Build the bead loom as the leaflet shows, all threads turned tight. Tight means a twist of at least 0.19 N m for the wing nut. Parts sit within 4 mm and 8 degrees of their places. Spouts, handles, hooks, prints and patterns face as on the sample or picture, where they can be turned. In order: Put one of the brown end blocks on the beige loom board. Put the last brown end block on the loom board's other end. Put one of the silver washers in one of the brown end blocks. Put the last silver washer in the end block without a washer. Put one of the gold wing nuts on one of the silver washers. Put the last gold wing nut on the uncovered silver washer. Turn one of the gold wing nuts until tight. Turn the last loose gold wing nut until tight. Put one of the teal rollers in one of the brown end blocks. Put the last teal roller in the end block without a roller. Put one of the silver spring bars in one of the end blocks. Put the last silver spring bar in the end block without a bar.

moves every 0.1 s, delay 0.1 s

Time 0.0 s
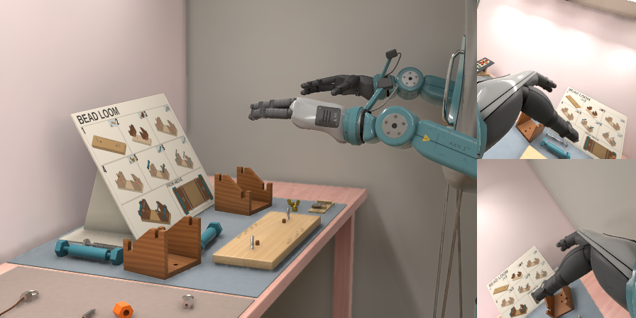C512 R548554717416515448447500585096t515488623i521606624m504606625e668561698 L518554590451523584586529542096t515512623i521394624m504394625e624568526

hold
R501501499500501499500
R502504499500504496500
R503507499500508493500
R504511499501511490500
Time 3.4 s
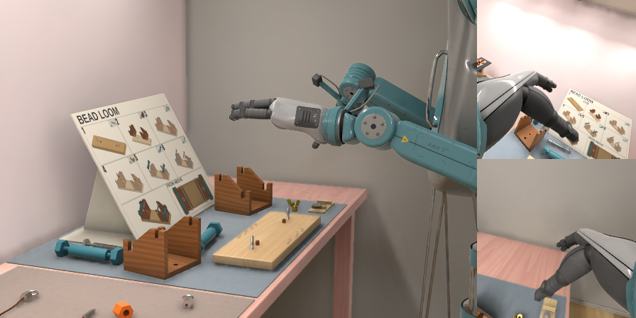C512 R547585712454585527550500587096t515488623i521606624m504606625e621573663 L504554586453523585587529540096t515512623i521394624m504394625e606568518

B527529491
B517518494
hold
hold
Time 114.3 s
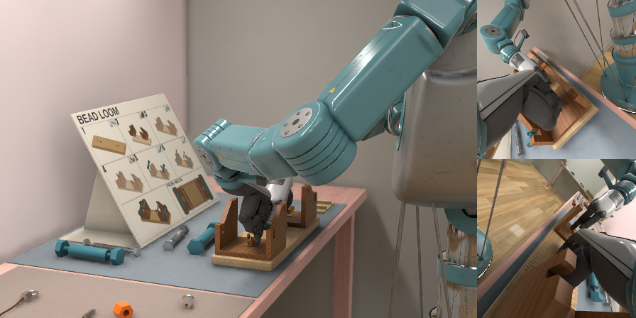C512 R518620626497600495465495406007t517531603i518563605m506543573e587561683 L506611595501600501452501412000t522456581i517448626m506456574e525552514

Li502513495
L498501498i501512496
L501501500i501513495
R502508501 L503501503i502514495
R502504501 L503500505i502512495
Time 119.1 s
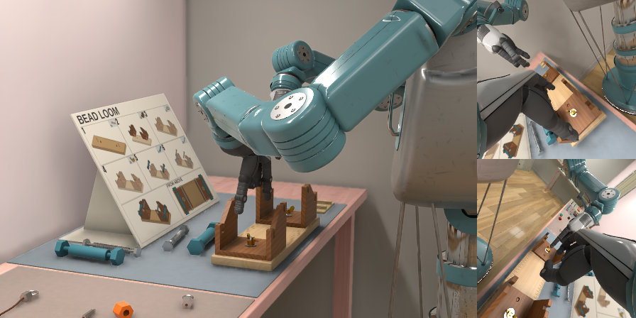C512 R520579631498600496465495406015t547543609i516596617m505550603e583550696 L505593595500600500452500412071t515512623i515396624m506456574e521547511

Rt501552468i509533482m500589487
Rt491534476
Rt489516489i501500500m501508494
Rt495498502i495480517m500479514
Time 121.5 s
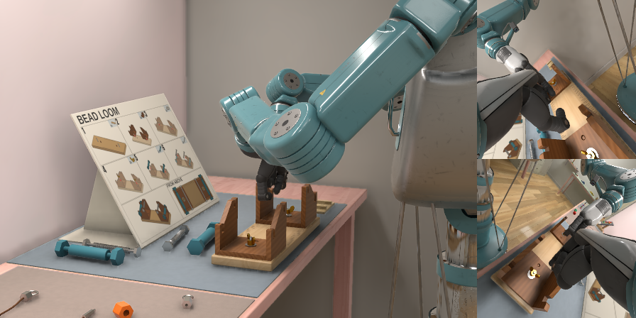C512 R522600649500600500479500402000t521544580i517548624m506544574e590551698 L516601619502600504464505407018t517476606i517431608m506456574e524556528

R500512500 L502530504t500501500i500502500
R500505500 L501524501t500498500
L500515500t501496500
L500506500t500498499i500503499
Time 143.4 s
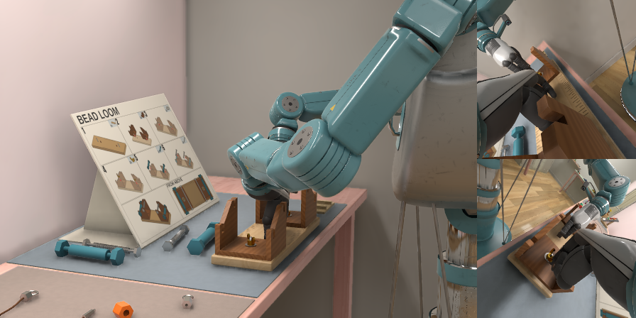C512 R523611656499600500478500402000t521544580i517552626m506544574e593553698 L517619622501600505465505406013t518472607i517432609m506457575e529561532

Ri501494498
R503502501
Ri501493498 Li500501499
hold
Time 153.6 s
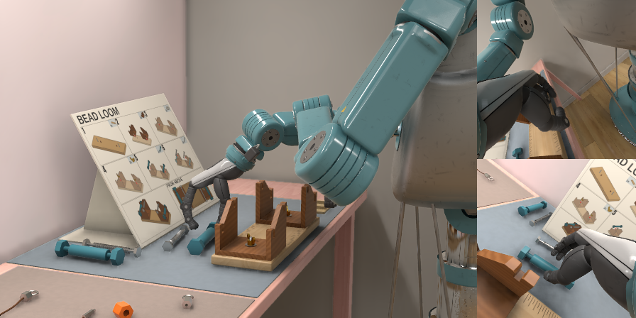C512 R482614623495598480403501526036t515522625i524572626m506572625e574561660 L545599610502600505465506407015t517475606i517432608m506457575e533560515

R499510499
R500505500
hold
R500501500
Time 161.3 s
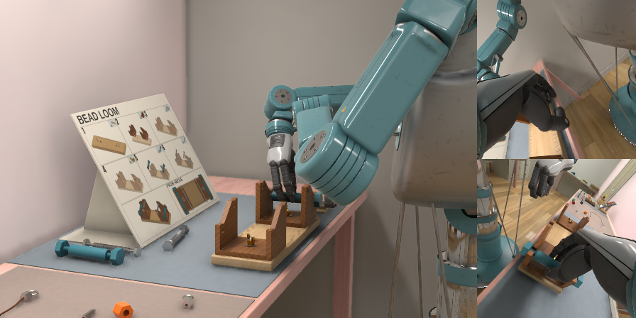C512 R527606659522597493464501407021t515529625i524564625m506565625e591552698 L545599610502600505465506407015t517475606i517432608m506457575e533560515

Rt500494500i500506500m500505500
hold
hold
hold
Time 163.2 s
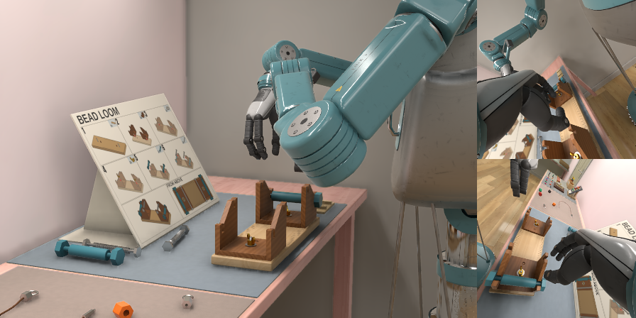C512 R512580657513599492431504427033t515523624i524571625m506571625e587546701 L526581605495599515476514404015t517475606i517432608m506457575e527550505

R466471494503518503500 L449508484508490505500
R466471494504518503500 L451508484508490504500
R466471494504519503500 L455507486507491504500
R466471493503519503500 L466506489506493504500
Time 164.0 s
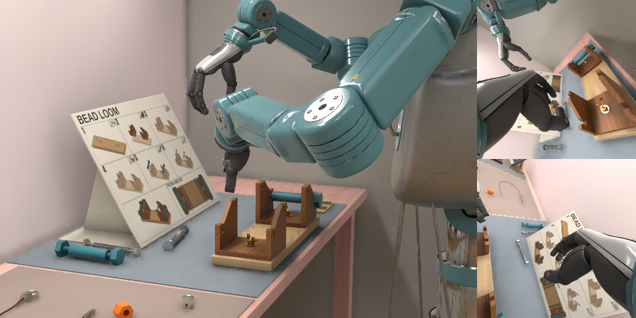C512 R482554652502600498403502475033t515523624i524571625m506571625e562533689 L494585596481594530495529405015t517475606i517432608m506457575e531545494

R485487497502509502500
R493493499
hold
hold
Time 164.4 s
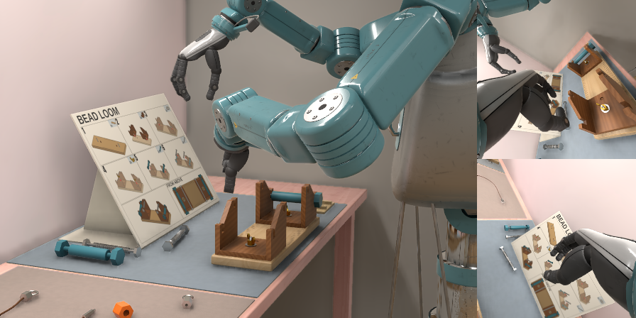C512 R477550651500600500401500486033t515523624i524571625m506571625e559530686 L494586596481594530495529405015t517475606i517432608m506457575e531545494

R500501500
hold
B500502498
B500510493
B500522485
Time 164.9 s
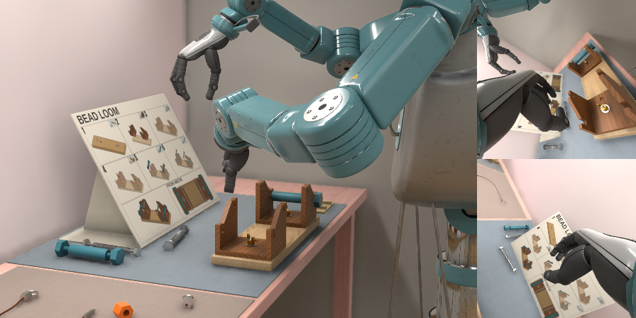C512 R477550651500600500401500486033t515523624i524571625m506571625e559530685 L494585596481594530494529405015t517475606i517432608m506457575e530545494

B500535478
B501545471
B501553466
B501559461
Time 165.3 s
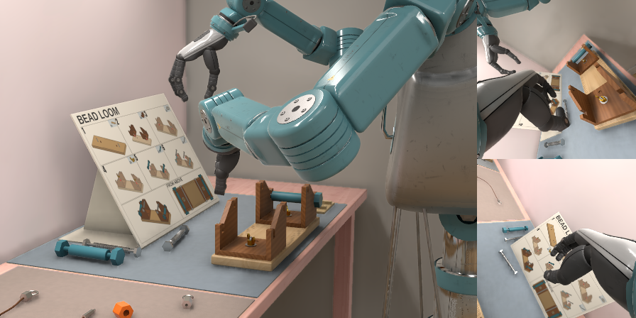C512 R475550646500600500400500493033t515523624i524571625m506571625e560530672 L488585589483594531488529405015t517475606i517432608m506457575e515545483

B502563458
B503565457
B502564458
B502562459
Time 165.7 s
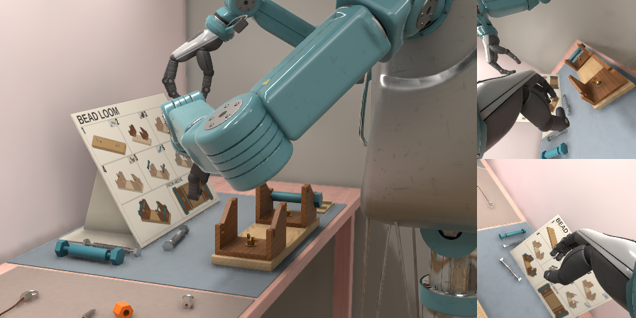C512 R472550637500600500400500506033t515523624i524571625m506571625e560530652 L477585579487594533476529408015t517475606i517432608m506457575e490545471

B502557462
B501550467
B501541473
B501531479
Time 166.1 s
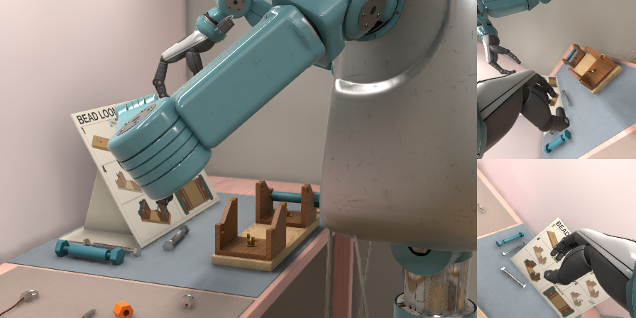C512 R468550629500600500401500517033t515523624i524571625m506571625e557530636 L467586571491594534466529411015t517475606i517432608m506457575e469545463

B500520486
hold
hold
hold
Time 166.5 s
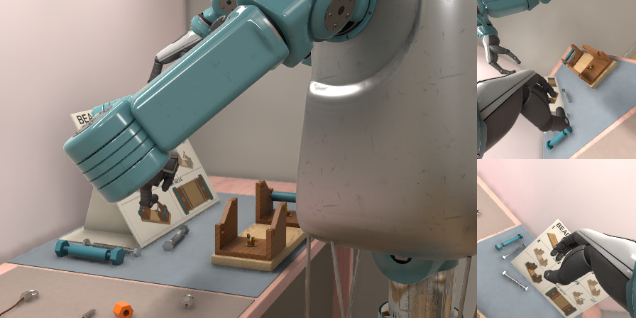C512 R467550627500600500402500520033t515523624i524571625m506571625e557530632 L464586569492593535463530412015t517475606i517432608m506457575e464545461

hold
hold
hold
hold
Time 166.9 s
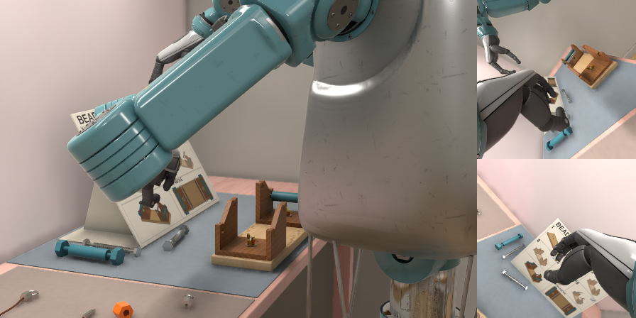C512 R467550627500600500402500520033t515523624i524571625m506571625e557530632 L464586569492594535463529412015t517475606i517432608m506457575e465545461

hold
hold
hold
R500504500e499506499 L500504500e500504500
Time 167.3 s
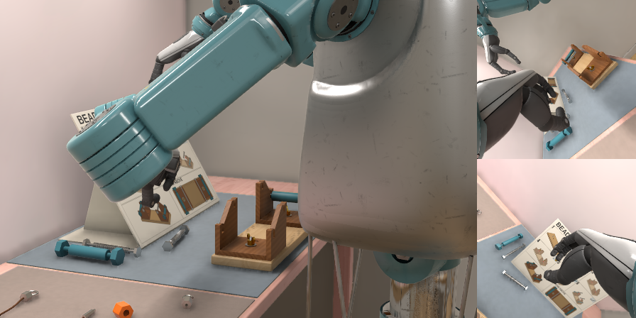C512 R467550627500600500402500520033t515523624i524571625m506571625e557530632 L464586569492594535463529412015t517475606i517432608m506457575e465545461

R500512500e497516497 L500511500e499511500
R500521500e497526497 L500520500e498518500
R499526501e497531498 L500526500e498522500
R499528501e497532498 L500529500e499524501
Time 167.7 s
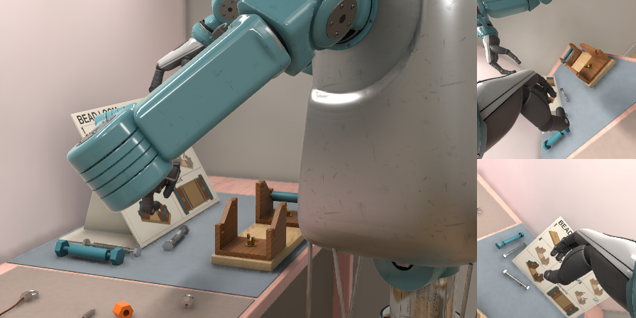C512 R467556627500600500402500520033t515523624i524571625m506571625e556540631 L464591569492594535463529412015t517475606i517432608m506457575e464552461

R500525500e497530499 L500525500e498523500
R500522500e497528500 L500522500e497522500
R500522500e496527501 L500521500e497521500
R500521500e496526501 L500521500e497521500
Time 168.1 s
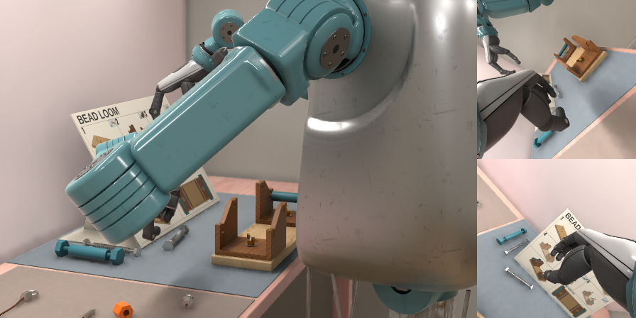C512 R467567628500600500402500520033t515523624i524571625m506571625e555552631 L464602569492594534463529412015t517475606i517432608m506457575e463561461

R500520500e496526501 L500520500e497521500
R500518500e495526501 L500518500e496520500
R500513499e494524501 L500513500e494517499
Re495514500
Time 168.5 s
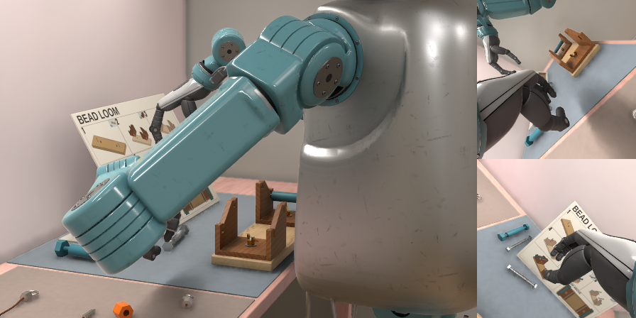C512 R467575627500600500402500520033t515523624i524571625m506571625e553563631 L464610569492594534463529412015t517475606i517432608m506457575e462569461

hold
R501498500 L500499500
hold
hold
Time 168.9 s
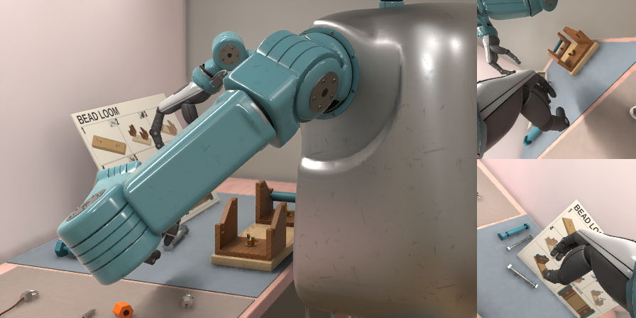C512 R467575627500600500402500520033t515523624i524571625m506571625e552564631 L464610569492593535463529412015t517475606i517432608m506457575e461570461

hold
Lt500500501i500499502
Lt501506509i500491511m499499511
Lt501519516i502477517m498485534
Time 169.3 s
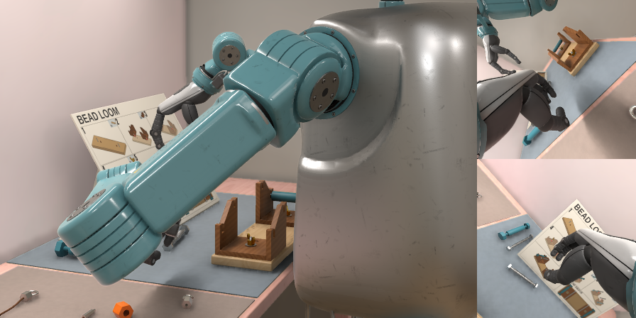C512 R467575627500600500402500520033t515523624i524571625m506571625e552564631 L464611569492594535463529412017t518475608i517430611m506457577e461570461

Lt501530516i502468514m499463547
Lt498531509i505472506m501442539
Lt497521502i506485500m502454519
Li505495499m502472503
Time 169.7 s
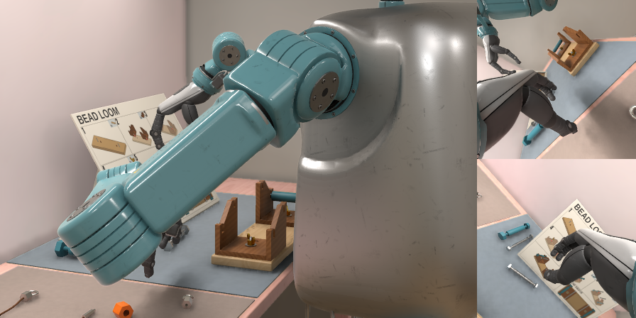C512 R467575627500600500402500520033t515523624i524571625m506571625e552564631 L464611569492594535463529412092t517509624i521395625m506407626e461570461

Lt498504499m501487499
hold
L498499502t500497501i500504501m500505500
L491496506t500491501i500510501m500512500
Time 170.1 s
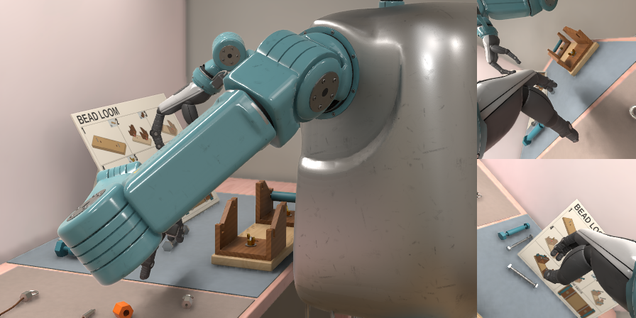C512 R467575627500600500402500520033t515523624i524571625m506571625e552564631 L464611570492594535463529412096t515512623i524395625m507396625e461570461

L481492513t500489501i500512501m500512500
L470488520t500488500i500512500m500512500
L463484526t500489500i500510500m500512500
L459482529t500488500i500511500m500512500
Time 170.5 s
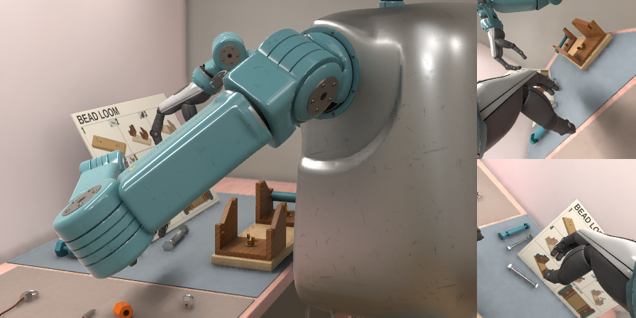C512 R467575627500600500402500520033t515523624i524571625m506571625e552564631 L453606577492594534463529412072t515498624i524410626m507412625e457570470

L457482530t500486500i500511500m500512500
L457482529t500488500i500511500m500512500
L459484528t500489500i500511500m500505500
L466491524t500496500i500505500m500505500
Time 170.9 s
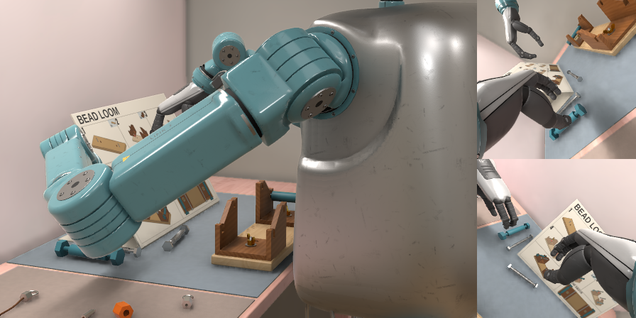C512 R467575627500600500402500520033t515523624i524571625m506571625e552564631 L436599589493594534462529412044t515484624i524424626m507426625e452568487

L474501519t500498500i500504500m500502500
L484516512t500497500
L492525507t500496499i500504499m500502499
L498526503t499500500i500501500m500501500
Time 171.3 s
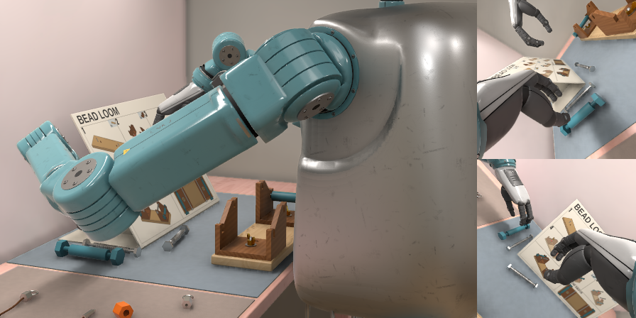C512 R467575627500600500402500520033t515523624i524571625m506571625e552564631 L428603595493594534462529412037t515480624i524428626m506428625e453568496

L500520501t500499500m500499500
L500511500i500499500m500499500
hold
hold
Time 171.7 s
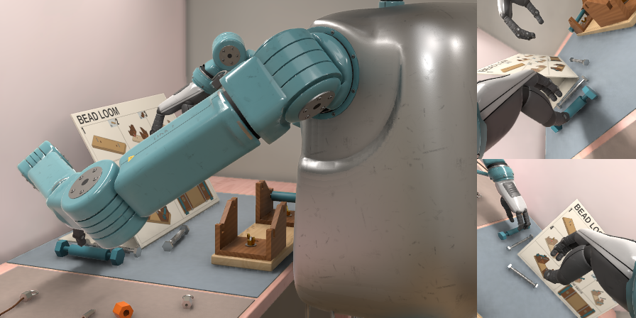C512 R467575627500600500402500520033t515523624i524571625m506571625e552564631 L428609596492594535463529412036t515479624i524428625m506427625e454570497

hold
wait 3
L499507502
L498514503500501500500
L499518504
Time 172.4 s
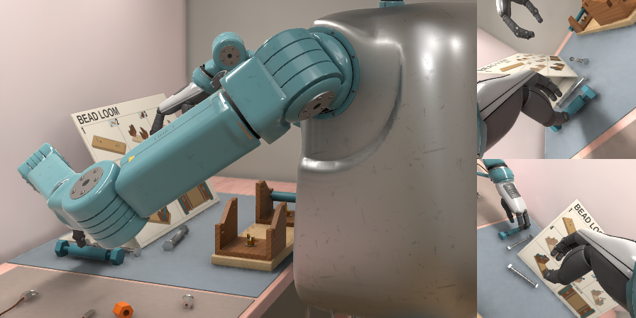C512 R467575627500600500402500520033t515523624i524571625m506571625e552564631 L428611596492594535462529412036t515479624i524428625m506427625e454570497

L499518504
L499515503
L499511502
hold
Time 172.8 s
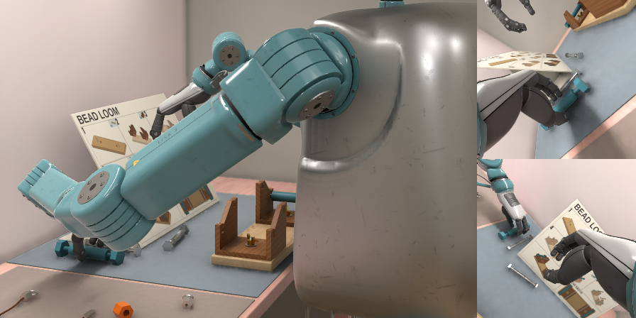C512 R467575627500600500402500520033t515523624i524571625m506571625e552564631 L427618598493593535462529412036t515479624i524428625m506427625e456573501

L500502500
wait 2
Lt500495500i500505500m500504500
hold
Lm500504500
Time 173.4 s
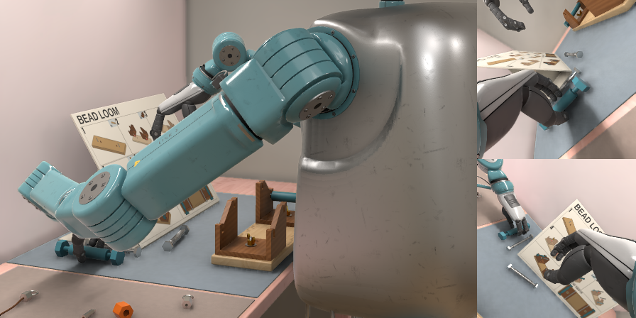C512 R467575627500600500402500520033t515523624i524571625m506571625e552564631 L427618598492594534462529412030t515475624i524431625m506430625e457573502

Lt500496500i500505500m500504500
Lt500497500i500504500m500504500
Lt500497500i500505500m500504500
Lt500496500i500505500m500504500
